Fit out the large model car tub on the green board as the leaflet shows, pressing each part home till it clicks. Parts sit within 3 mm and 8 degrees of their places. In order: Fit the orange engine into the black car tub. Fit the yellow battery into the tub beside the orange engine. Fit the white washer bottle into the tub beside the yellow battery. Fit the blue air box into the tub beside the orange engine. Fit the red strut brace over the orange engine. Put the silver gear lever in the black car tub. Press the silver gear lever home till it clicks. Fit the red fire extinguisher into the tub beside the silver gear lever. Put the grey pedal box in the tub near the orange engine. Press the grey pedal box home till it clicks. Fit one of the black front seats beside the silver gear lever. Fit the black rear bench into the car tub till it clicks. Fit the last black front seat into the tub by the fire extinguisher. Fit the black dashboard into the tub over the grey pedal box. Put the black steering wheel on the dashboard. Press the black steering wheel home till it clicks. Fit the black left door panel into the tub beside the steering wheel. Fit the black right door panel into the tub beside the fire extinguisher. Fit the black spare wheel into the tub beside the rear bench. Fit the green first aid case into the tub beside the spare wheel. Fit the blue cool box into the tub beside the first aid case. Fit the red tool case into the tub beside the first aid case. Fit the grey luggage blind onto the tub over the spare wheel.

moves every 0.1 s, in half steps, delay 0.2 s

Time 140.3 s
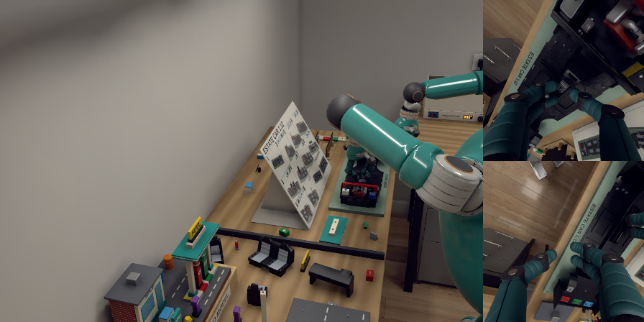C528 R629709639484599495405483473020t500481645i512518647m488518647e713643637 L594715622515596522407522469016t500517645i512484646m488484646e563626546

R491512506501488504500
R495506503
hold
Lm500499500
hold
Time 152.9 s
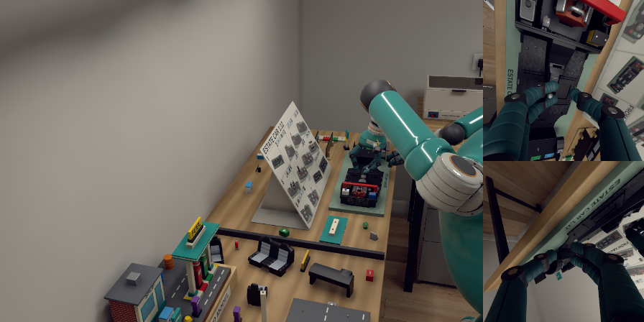C528 R629715642435562543425458448020t500481645i512518647m488518647e735650629 L594709624474596511405472514016t500517645i512484646m488484647e586620555

L497500504502528502500
L498500502500530500500
L500500502500530500500
L500502502500530500500
L502502502498530498500
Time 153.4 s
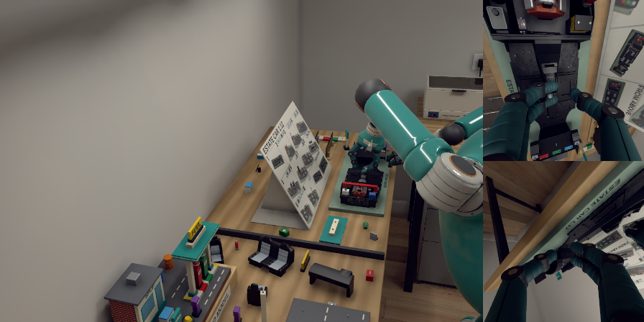C528 R629715642435562543425458448020t500481645i512518647m488518647e735650629 L594708625478596518413472540016t500517645i512484646m488484647e582619553

L500500502498528498500
L500500502500530498500
L502502500500530500500
L500502500500530500500
L500500502500530500500
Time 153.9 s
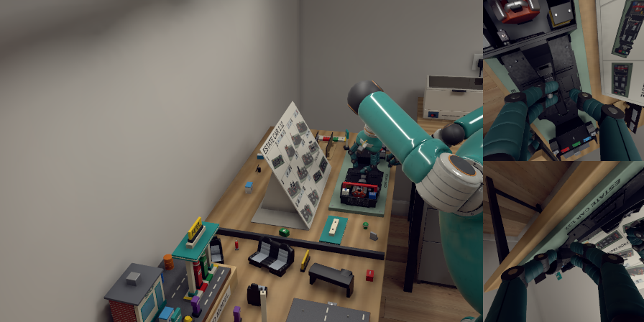C528 R629715642435562543425458448020t500481645i512518647m488518647e735650629 L594709626485596523428473563016t500517645i512484646m488484647e576619551

L500500502502530500500
L502502502502530500500
L502502502502528500500
L500504502502528498500
L500508500500528498500
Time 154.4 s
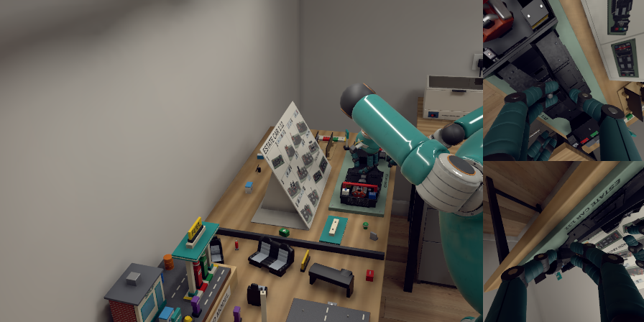C528 R629715642435562543425458448020t500481645i512518647m488518647e735650629 L594709626491596527448472581016t500517645i512484646m488484647e572621549

L502510500500524500500
L502506500500518500500
L502504500500512500500
L500504500500506500500
hold
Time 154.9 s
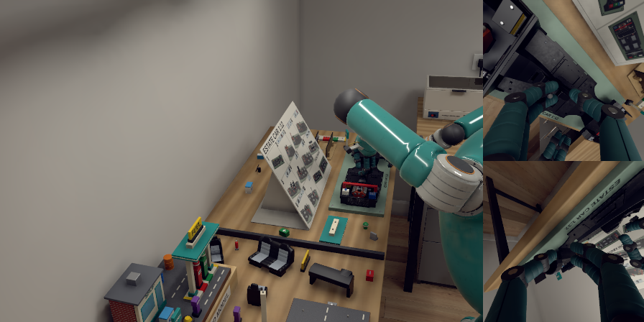C528 R629715642435562543425458448020t500481645i512518647m488518647e735650629 L595711626498596529467472590016t500517645i512484646m488484647e568624548

hold
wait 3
L498500500498492502500
L498500502497482506500
L498500502497480508500
L496502501497482508500
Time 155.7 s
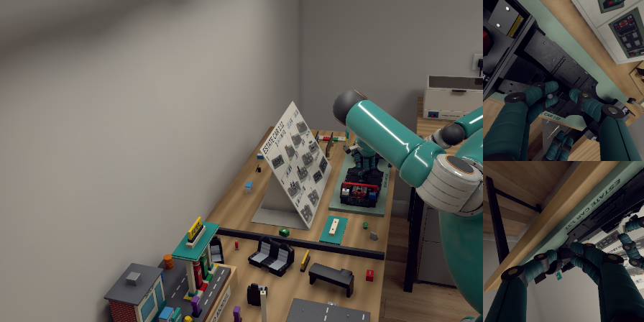C528 R629715642435562543425458448020t500481645i512518647m488518647e735650629 L594711626496596528465472589016t500517645i512484646m488484647e570624549

L496502499497488504500
L500502500
L500502500
hold
hold
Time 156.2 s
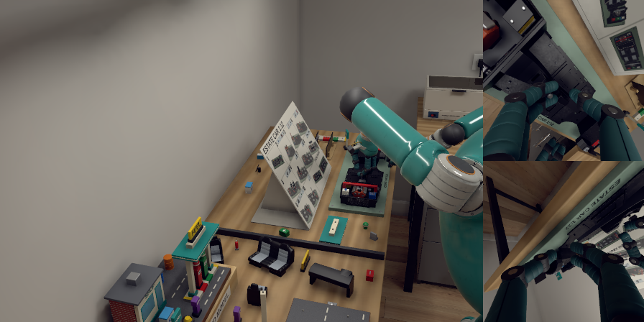C528 R629715642435562543425458448020t500481645i512518647m488518647e735650629 L594712627489596525456473586016t500517645i512484646m488484647e573623551

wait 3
L500502502
L500504502
L500504500
L500504500
hold
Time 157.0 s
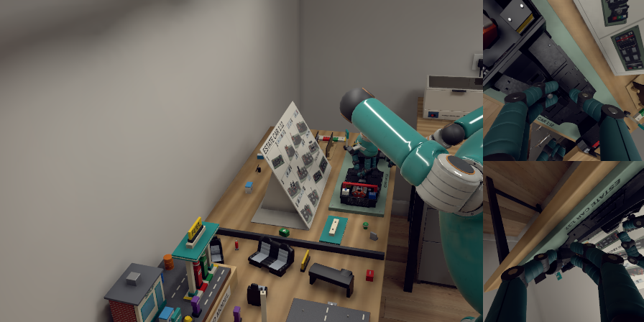C528 R629715642435562543425458448020t500481645i512518647m488518647e735650629 L594712627489596525456473586016t500517645i512484646m488484647e573624551

hold
hold
hold
hold
hold
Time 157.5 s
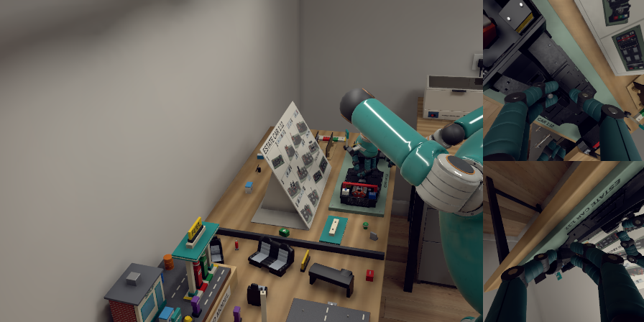C528 R629715642435562543425458448020t500481645i512518647m488518647e735650629 L594713627489596525456473586016t500517645i512484646m488484647e573624551

L500500498504500503500
L500500498508500503500
L500500498511498506500
L500500498511498506500
L502498498511500506500e511478498
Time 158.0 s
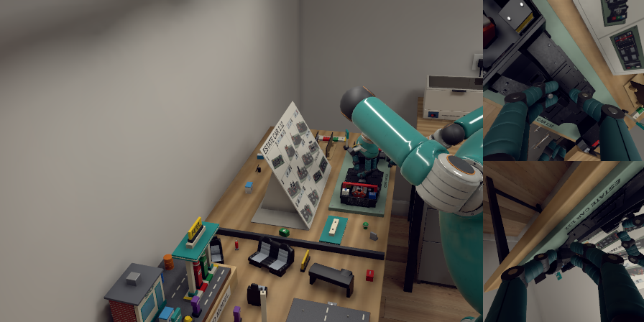C528 R629715642435562543425458448020t500481645i512518647m488518647e735650629 L594713627487594530457467584016t500517645i512484646m488484647e573622550

L501500496511500506500
L501500496513500506500
L501498496513500506500
L501498496511500506500
L501500496509500506500
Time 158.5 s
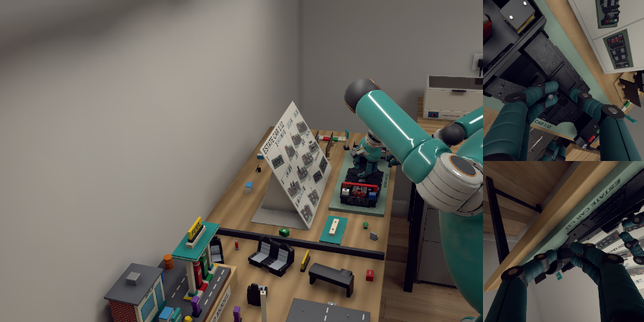C528 R629715642435562543425458448020t500481645i512518647m488518647e735650629 L594712626481589541459455579016t500517645i512484646m488484647e576616550

L503500496508500503500e514486501
L503500496506500503500
hold
hold
hold
